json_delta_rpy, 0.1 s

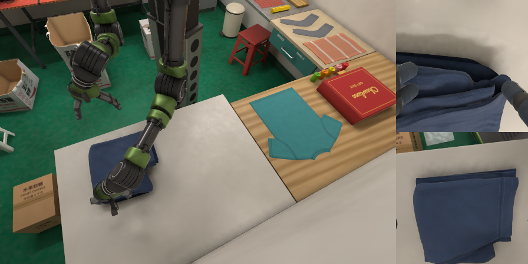R 396 63 257, 0 0 -100, -90 45 0, 126, tips 0 -75 146, 12 74 147, -12 74 147. L 584 303 93, 14 -13 -98, 86 -47 19, 84, tips 0 49 147, 12 -52 148, -12 -52 148. Base. Camera 504 617 865, -41 -28 -87, -63 77 5

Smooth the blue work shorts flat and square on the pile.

{"left": {"position": {"x": 0.0, "y": -0.3, "z": -5.0}, "rotation": {"roll": 0.3, "pitch": -0.6, "yaw": 0.2}, "grip": 0.65, "index": {"index_x": 0.0, "index_y": 1.0, "index_z": -0.1}}}
